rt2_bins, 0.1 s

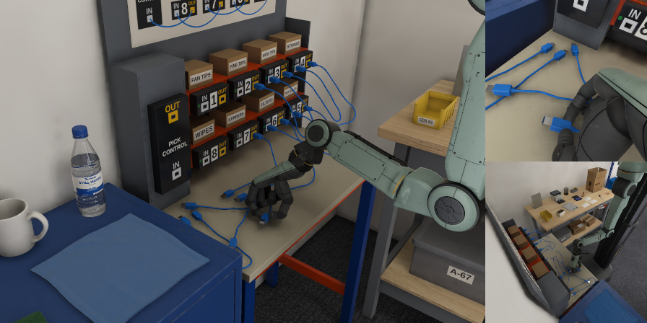R 464 112 17, -23 30 -93, 95 25 -16, 2, tips 23 41 127, 25 71 132, 8 54 76, -14 52 67. Base. Camera -176 830 714, 63 -61 -48, -69 -72 2

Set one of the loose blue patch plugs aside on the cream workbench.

0 127 128 124 128 128 128 255 128 130 127 128 126 127 128 128 128 128 128 128 128 128 128
